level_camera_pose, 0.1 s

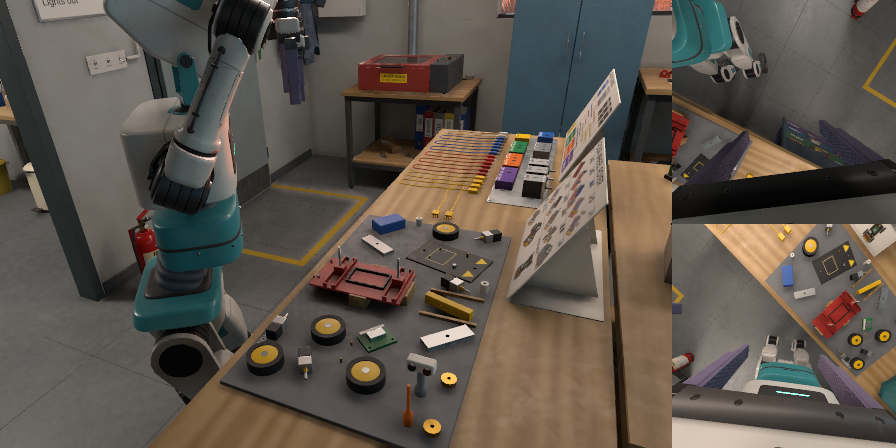R -118 234 1148, 0 100 0, 20 0 -98, 128. L -132 299 1466, 0 100 0, -20 0 98, 128. Base. Camera 658, -2 46 89, 100 5 0
R470558537500600500520500402128 L467575616500600500480500598128 B500500500

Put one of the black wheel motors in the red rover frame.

B517499428
